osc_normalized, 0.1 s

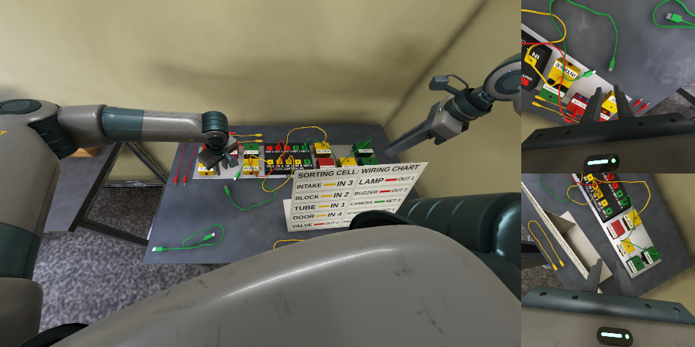R 318 -537 1095, 20 14 -97, 55 -84 -1, 28. L 526 1 941, 18 9 -98, -48 88 -1, 28. Base. Head -19 58. Camera 119 -25 1523, 49 -17 -85, -33 -95 0

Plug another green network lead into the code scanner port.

[0.000, 0.000, 0.000, 0.000, 0.000, 0.000, 0.57, -0.043, -0.001, -0.036, 0.029, -0.071, -0.081, 0.56, 0.000, 0.000, 0.000, 0.000, 0.000]
